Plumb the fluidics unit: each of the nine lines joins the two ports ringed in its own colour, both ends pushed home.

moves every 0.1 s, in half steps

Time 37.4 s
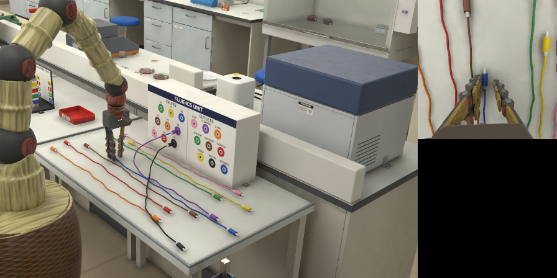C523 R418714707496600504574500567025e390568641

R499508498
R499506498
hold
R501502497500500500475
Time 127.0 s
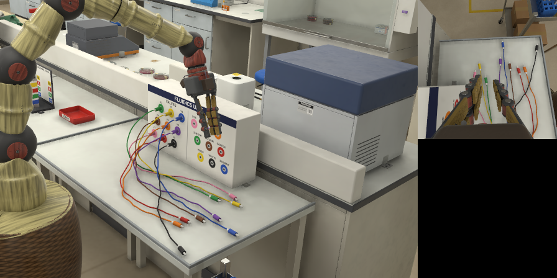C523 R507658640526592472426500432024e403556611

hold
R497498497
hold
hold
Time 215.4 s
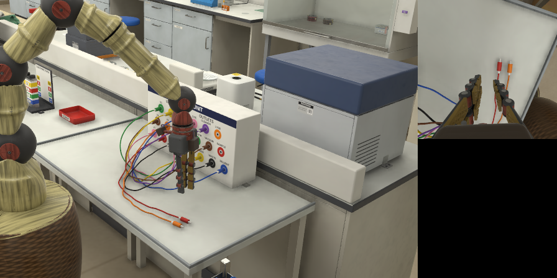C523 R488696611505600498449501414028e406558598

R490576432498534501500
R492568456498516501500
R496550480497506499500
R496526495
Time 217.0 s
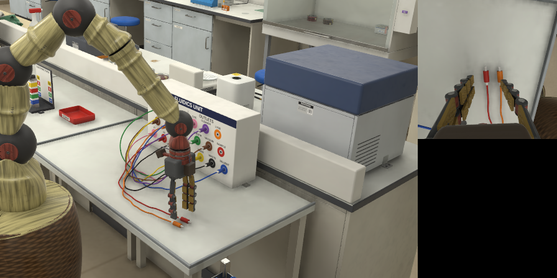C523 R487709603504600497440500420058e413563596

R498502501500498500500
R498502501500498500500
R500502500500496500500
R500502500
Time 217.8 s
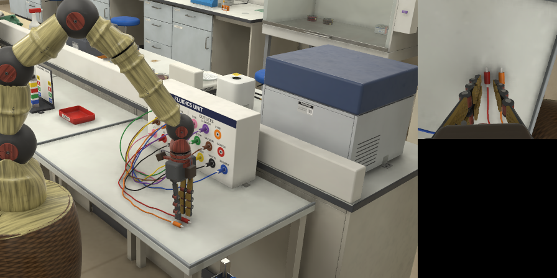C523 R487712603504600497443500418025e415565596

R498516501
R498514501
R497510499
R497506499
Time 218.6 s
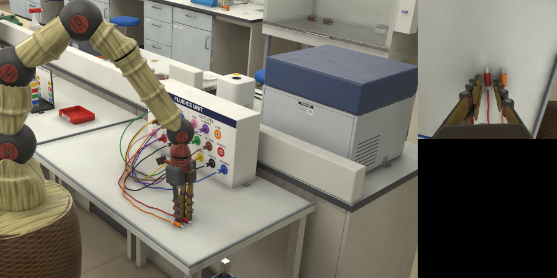C523 R487715604504600498443500418025e418567597

hold
hold
hold
hold
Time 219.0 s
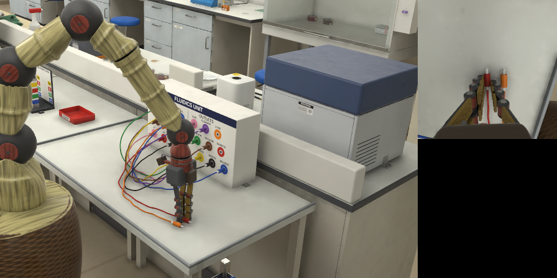C523 R488715604504600498442501418013e418567597

hold
hold
hold
hold
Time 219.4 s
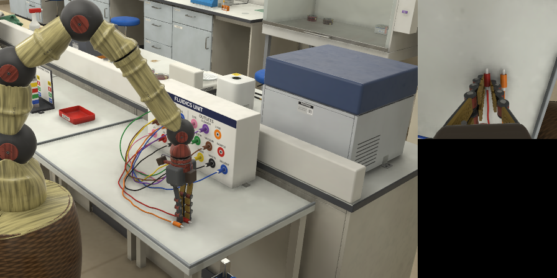C523 R488716604504600498442500418012e418567597

hold
hold
hold
hold
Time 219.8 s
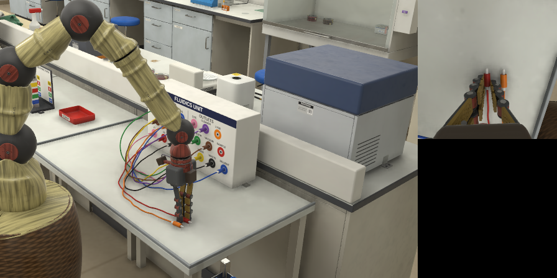C523 R488716604504600498442500418012e418567597

R494488500
R494470506500498500500
R501446527499490498500
R508432548500480500500
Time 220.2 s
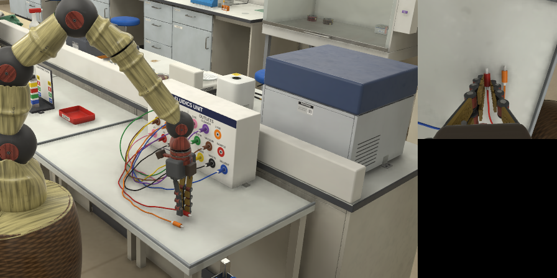C523 R487709607505600497446500416012e414564597

R515434565500462500500
R520448573501446502500
R522460577500436500500
R522466577500432500500
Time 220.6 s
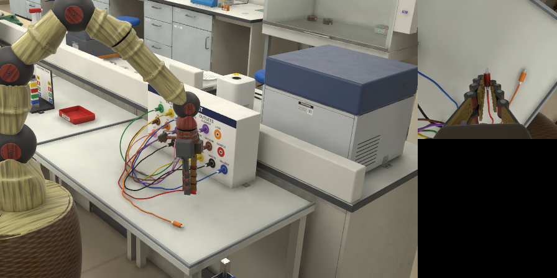C523 R492699622505600498482499402012e412562602

R522468577502432499500
R522470579502434499500
R524472578502434499500
R524472578500434500500
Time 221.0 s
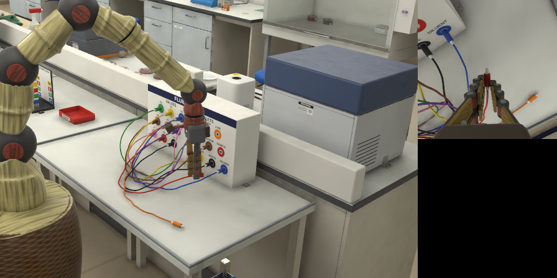C523 R497694638505600501529500404012e414562607

R524472578502434499500
R527472580502436499500
R531472580502448499500
R534476577500462500500
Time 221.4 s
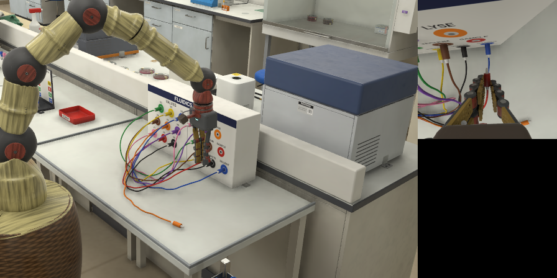C523 R503688655504600503565500424012e418565614

R532482559500480500500
R523490537502492499500
R511494515
hold
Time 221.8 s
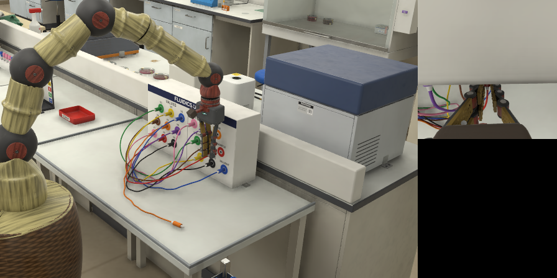C523 R507687662503600504570500428012e422568618

hold
hold
hold
hold
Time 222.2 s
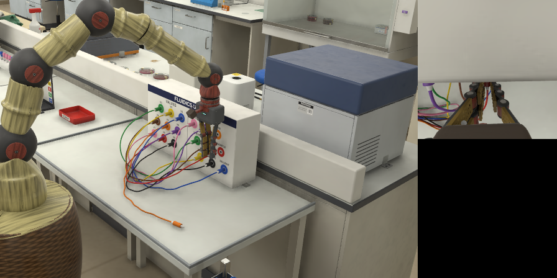C523 R507687662504600504569500428012e422568618

hold
R499498498
hold
R497498499
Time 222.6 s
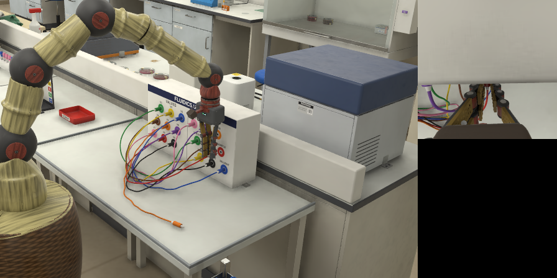C523 R507687662504600504569500428012e422568618

hold
hold
R500496500
R503496501
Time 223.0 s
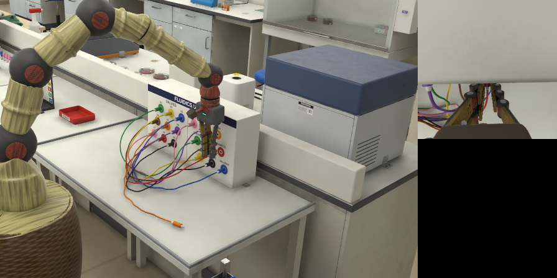C523 R507687662504600504569500428012e422568618

R506496504498500501500
R506496504
R506496506
R506496504500500500500
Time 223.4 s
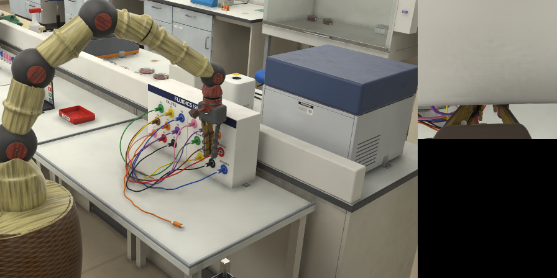C523 R509687663503600503569500428012e424569619

R504496505
R504496505
R504496507
R506496506
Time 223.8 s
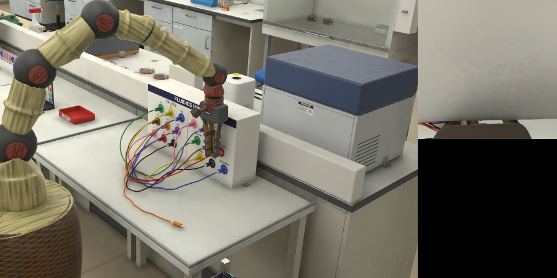C523 R510687664503600503569500428012e425570620

R506496506
R507496508
R507494508
R509494508501500497500
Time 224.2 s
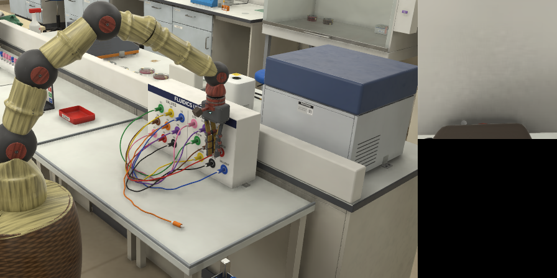C523 R511687665502600502569500428012e426571621

R509494509
R512494511
R509494509
R504496505
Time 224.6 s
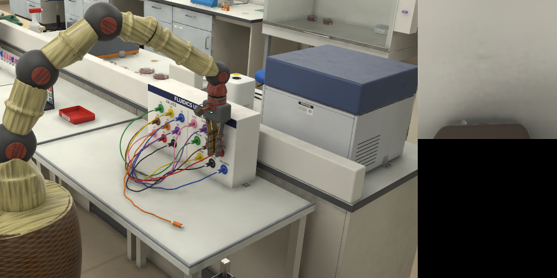C523 R512687666502600502569500428012e427572621

R497496499502500499500
R495496497
R494496496
hold
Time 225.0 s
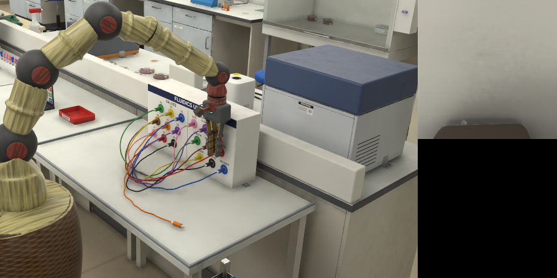C523 R512687666503600503569500428012e427571621

hold
hold
R497496499
hold
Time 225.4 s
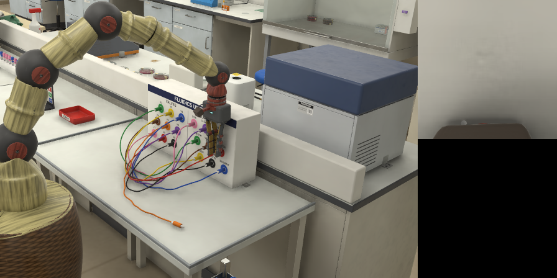C523 R512687666503600503569501428012e426571621

hold
hold
hold
hold
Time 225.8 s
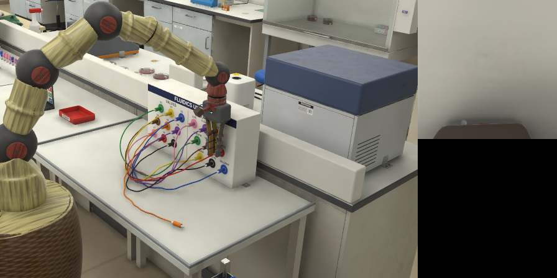C523 R512687666503600503569501428012e427571621

hold
hold
R497496499500500500513
hold
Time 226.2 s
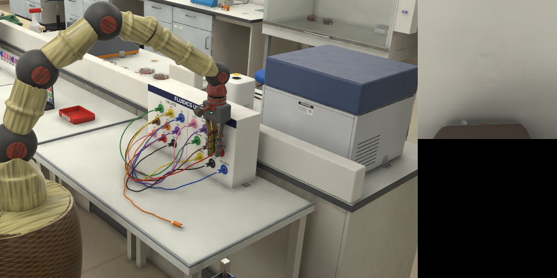C523 R512687666503600503569501428012e427571621

hold
hold
hold
hold
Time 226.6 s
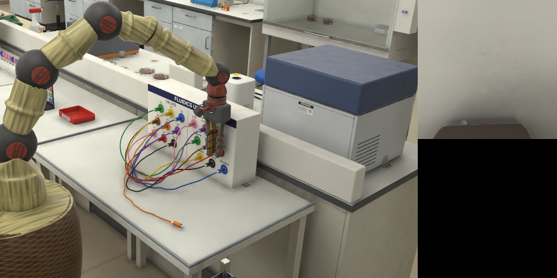C523 R512687666502600503569501428023e427571621

hold
hold
R497494499
R494482496
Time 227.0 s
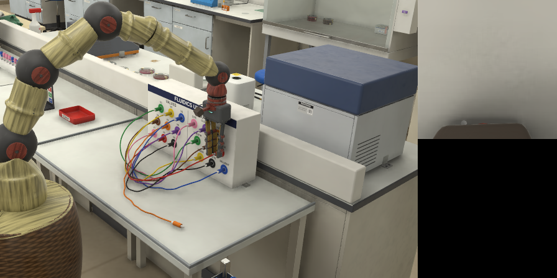C523 R512687666502600503569501428025e427571621

R487464485
R474446460500508500500
R463444434500520500500
R455468410499540498500
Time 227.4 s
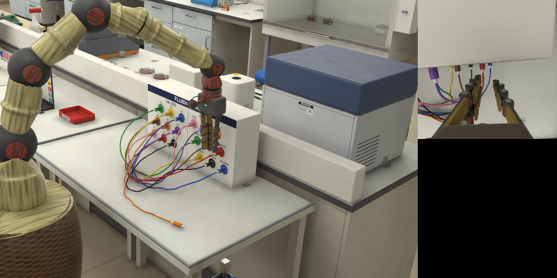C523 R507678656503600503562500422025e420565615

R452502396500558500500
R453526391500566500500
R454534395498568501500
R453536398498568501500
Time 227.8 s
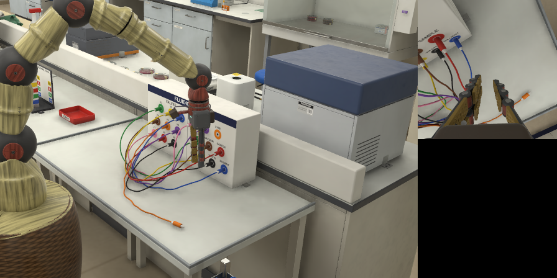C523 R498683635505600501521500402025e411560606

R453536398498568501500
R452536396500568500500
R452538396498568501533
R453542398497568499500
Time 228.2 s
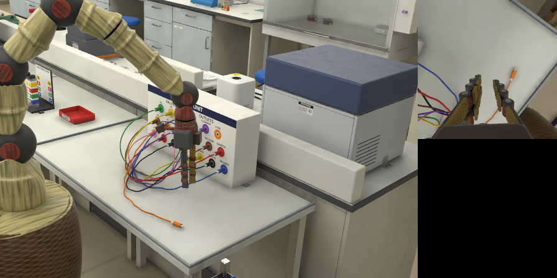C523 R489692613505600499472501404025e405558599

R457548403497564499500
R461562416498550501500
R470570434498534501500
R481562462498516501500
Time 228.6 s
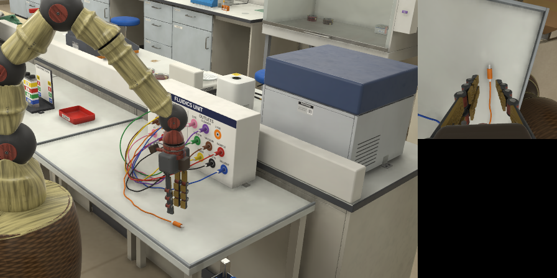C523 R482705597504600498443500418041e406560594

R491542484
R497518497
hold
R498496501
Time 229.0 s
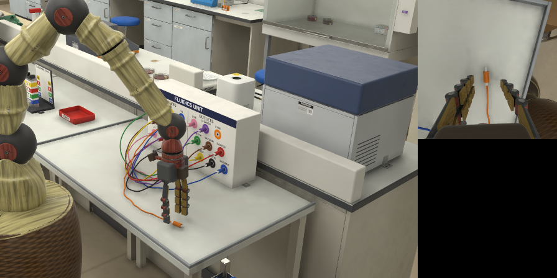C523 R482709596504600497443500418058e409562593

hold
R498498501500500500467
R498500501
R498500501
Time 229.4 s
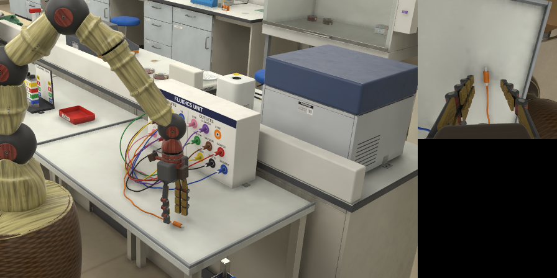C523 R482709596504600497443500418058e410562593

R498502501499498498500
R498502501
R498502501500498500500
R498502501
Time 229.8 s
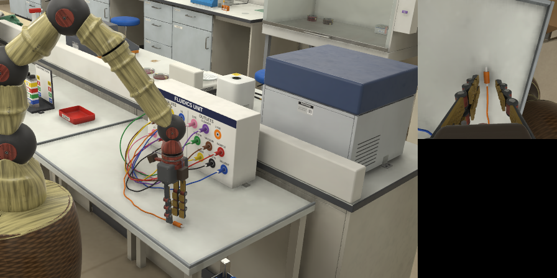C523 R482710597504600497444500417031e410562594

R498504501500498500500
R498504501
R498510501
R498514501
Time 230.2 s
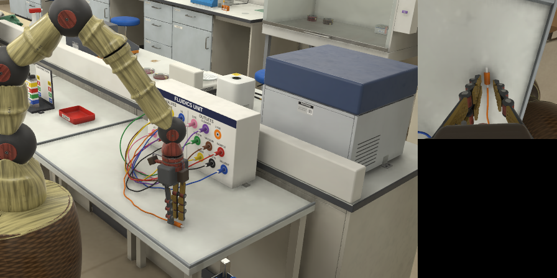C523 R482713597504600497444500417025e412563594

R498518501
R498512501
R498508501
R496504499
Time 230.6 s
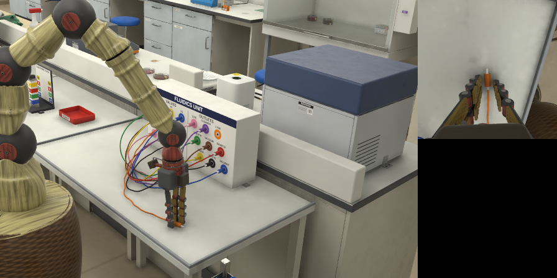C523 R482715597504600497444500417025e414565594

hold
hold
hold
R496504499500500500475
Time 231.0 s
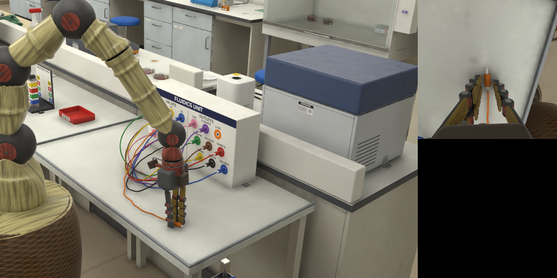C523 R482715597505600497444500417025e414565594

hold
R496504499
hold
hold
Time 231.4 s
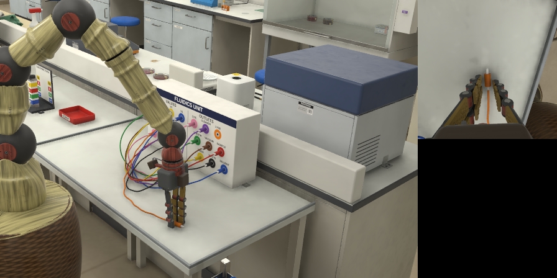C523 R482715597505600498444501417023e414565594

hold
hold
hold
hold
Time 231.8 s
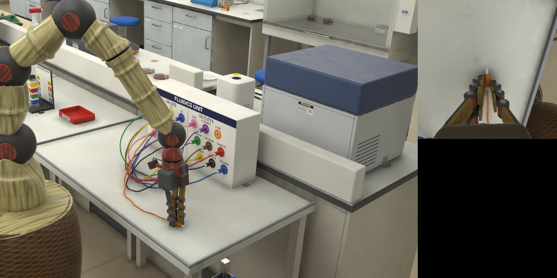C523 R482715597505600498444501417012e414565594

hold
hold
hold
hold
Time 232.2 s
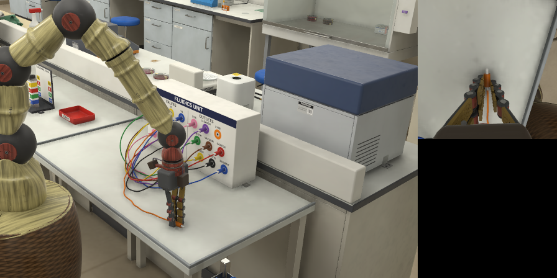C523 R482715597505600498444501417012e414565594

hold
hold
hold
R494490500
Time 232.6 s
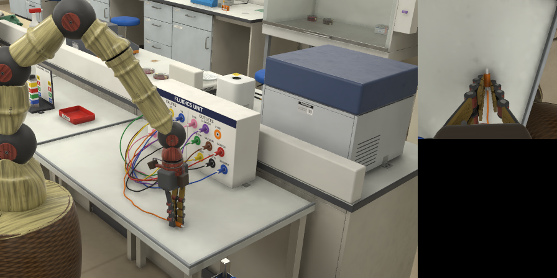C523 R482715597505600498444501417012e414565594

R496472506498498501500
R501446523498494501500
R505428540500488500500
R511426559500474500500
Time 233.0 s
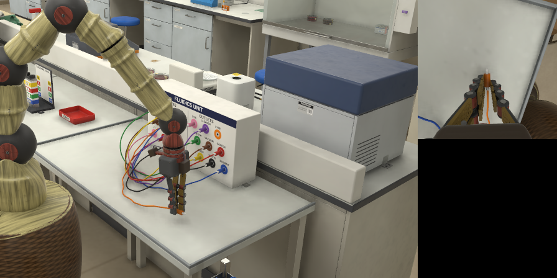C523 R482707601505600497448500415012e409561595

R516432573500456500500
R522442583501446502500
R523448587501442502500
R525452587501440502500
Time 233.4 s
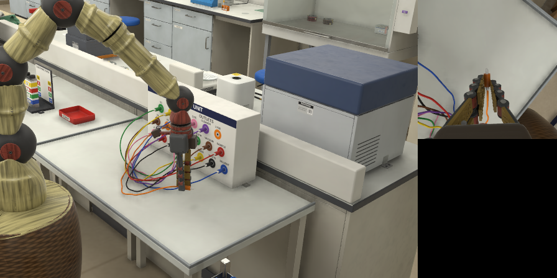C523 R487694619505600498485499401012e405559600

R525452587502440499500
R522454585502440499500
R525452587502440499500
R525454587502440499500
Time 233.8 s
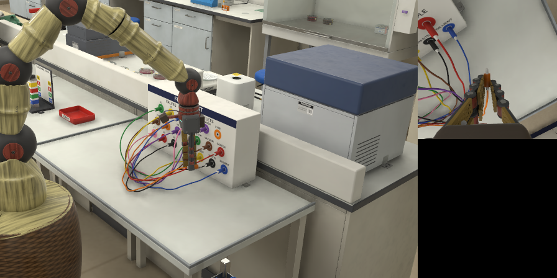C523 R492685637505600501528499404012e406558605

R525454587501440502500
R525456587500442500500
R529456585502446499500
R530460583502460499500
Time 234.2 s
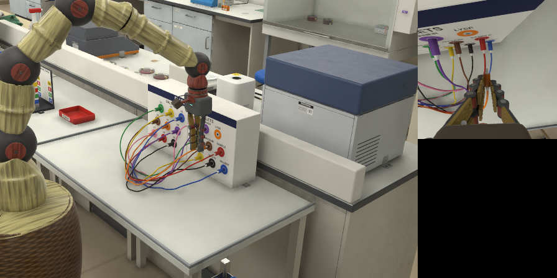C523 R498676655504600502563499422012e410560611

R534464575502474499500
R529478556500488500500
R522488535502496499500
R511494515
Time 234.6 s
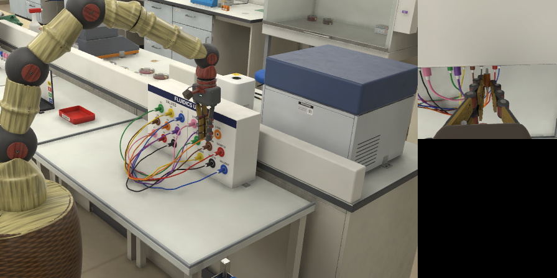C523 R504673666504600503569500428012e416563617

hold
hold
hold
hold
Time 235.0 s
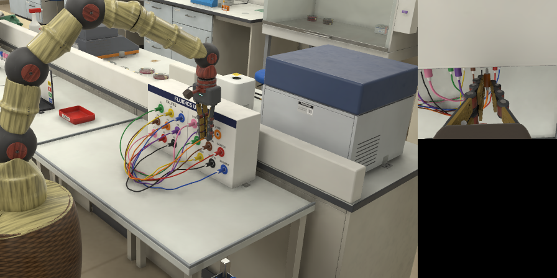C523 R504672666504600503569500428012e416563617

hold
R503496501
R507496502
R508496504500498500500
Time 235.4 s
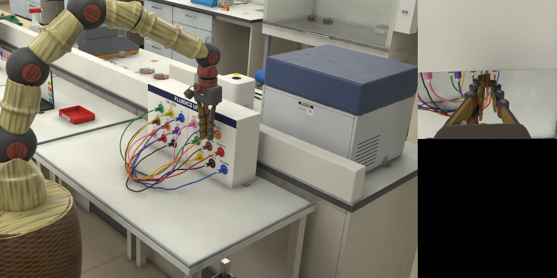C523 R505672667504600503569500428012e417563617

R508498506
R506498506
R506498504
R506496504
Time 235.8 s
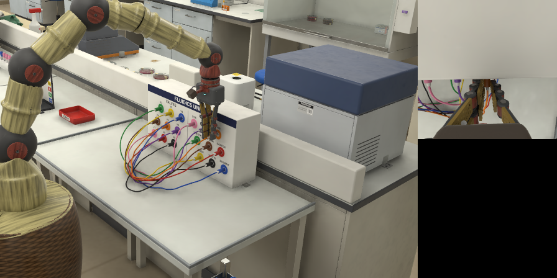C523 R507672668504600503570500428012e418564619

R506496504
R506496506
R509496508
R509496508
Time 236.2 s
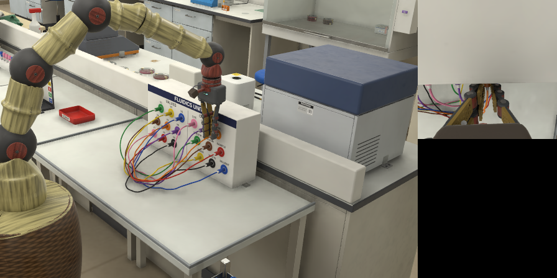C523 R508672669503600503570500428012e420565619

R509496508501500497500
R511496509
R512496511
hold
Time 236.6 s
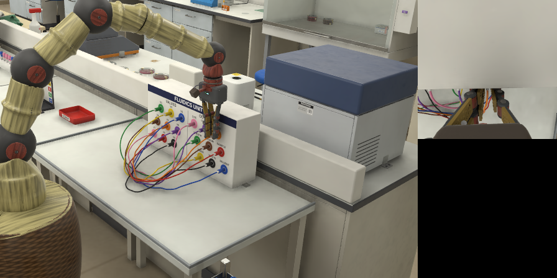C523 R509672670503600503570500428012e421566620

R503496501
R499498498
R497498497502500499500
hold
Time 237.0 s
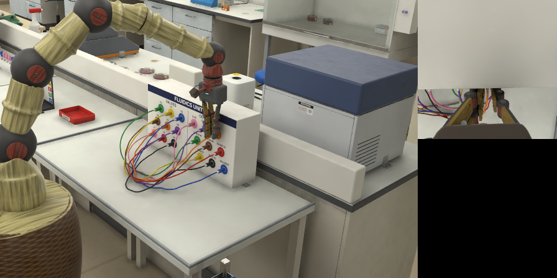C523 R509672670504600503570500428012e420566620

hold
hold
R497498497500500500513
hold
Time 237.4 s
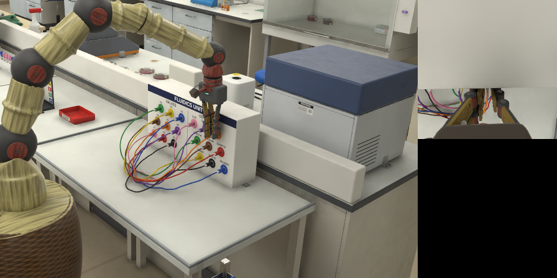C523 R509672670504600504570500428012e420566620

hold
hold
hold
hold
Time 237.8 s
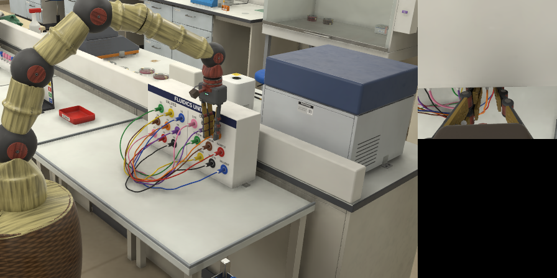C523 R508673669504600504570500428024e420566620

hold
hold
R497492499
R492482496
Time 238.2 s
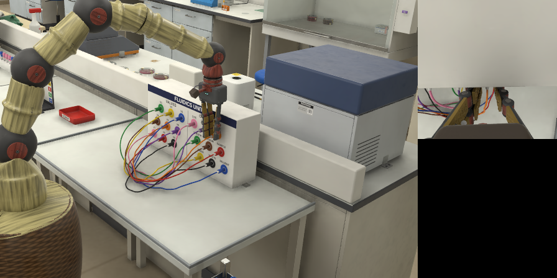C523 R508672669504600504570500428025e420566620

R482468491
R461452485503500495500
R441442480509502489500
R423438479522502478500
